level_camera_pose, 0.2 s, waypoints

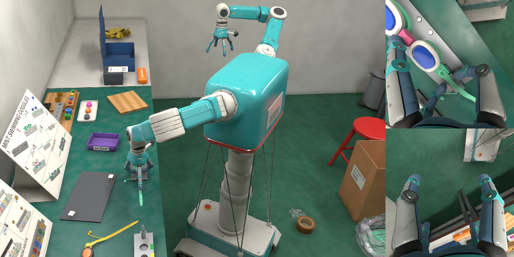R 183 788 1987, 1 100 -1, -96 1 -29, 126, tips 0 -73 123, 72 0 123, 0 72 123, -72 0 123. L -183 1023 1196, -3 99 12, 98 1 19, 22, tips 0 19 111, 93 0 111, 0 -17 111, -99 0 106. Base. Camera 1043, 2 55 83, 100 -4 0
R546697747501600499404501471126t500500500i500500500m500500500r500500500 L454756549497599512598501519022t500500500i500500500m500500500r500500500 B500500500

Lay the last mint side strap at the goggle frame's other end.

L454756549497599511598501519022t500499500i503500497m500499500r502500502
